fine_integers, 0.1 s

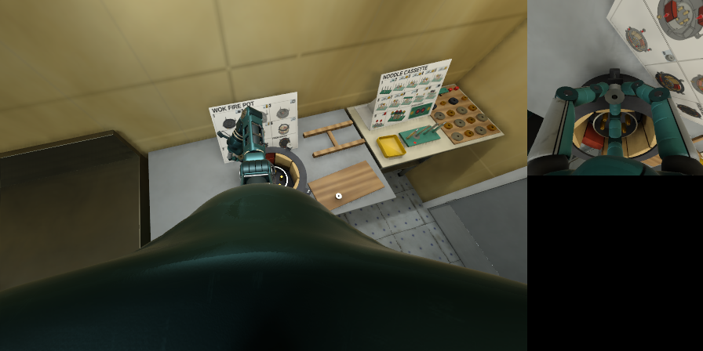R 535 98 139, 1 1 -100, 51 -86 0, 21, tips 0 -20 151, 16 9 151, -16 9 151. Base. Camera 90 -1 911, 41 -1 -91, -2 -100 0
53467,9754,13916,-30285,-8232,-133,2144,0,-1951,15101,1629,941,15136,-1622,936,15138,0,0,0

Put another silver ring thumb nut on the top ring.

53572,9753,13447,-30346,-8043,-195,669,0,937,13241,-1270,-1459,12640,1076,-1262,13106,0,0,6
